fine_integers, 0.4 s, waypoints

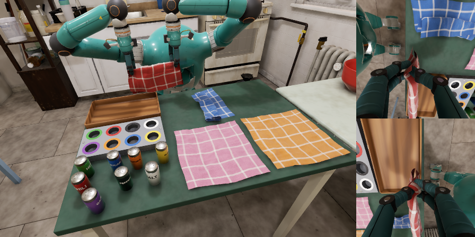R 342 -246 164, 0 -1 -100, -100 -1 0, 0, tips 0 -5 146, 12 5 148, -12 3 145. L 349 -49 165, 0 0 -100, 100 1 0, 0, tips 0 -6 141, 12 -17 145, -12 -17 144. Base. Camera 1132 -181 480, -78 12 -61, 20 98 -6
34210,-24600,16407,22222,-22108,15,0,0,-508,14564,1152,468,14758,-1151,258,14546,34879,-4890,16465,22041,22327,10,0,0,-609,14056,1151,-1668,14525,-1151,-1662,14444,0,0,0

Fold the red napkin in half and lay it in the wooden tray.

34202,-24644,16399,22224,-22111,9,0,0,2603,12404,1151,-2145,13231,-1151,-1909,13284,34873,-4916,16467,22044,22328,17,0,0,-2480,12702,1151,294,13661,-1152,37,13739,6,-6432,4
